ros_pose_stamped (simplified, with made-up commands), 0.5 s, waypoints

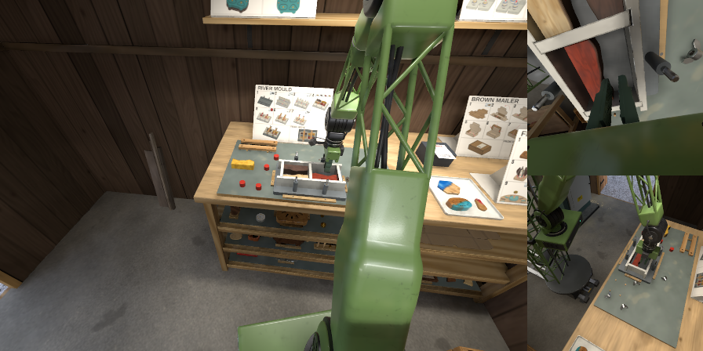R 688 -199 917, 0 0 -100, 96 -28 0, 13. Base. Camera 23 182 1534, 73 -11 -67, -15 -99 0
pose: {position: {x: 0.6880, y: -0.1990, z: 0.9166}, orientation: {x: 0.800, y: 0.600, z: -0.002, w: 0.001}}
gripper: {position: 0.0129}
base: {forward: 0.0000, left: 0.0000, turn_left: 0.000}

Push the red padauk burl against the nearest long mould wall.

pose: {position: {x: 0.6874, y: -0.1990, z: 0.8952}, orientation: {x: 0.803, y: 0.596, z: -0.005, w: 0.005}}
base: {forward: 0.0001, left: 0.0000, turn_left: 0.001}
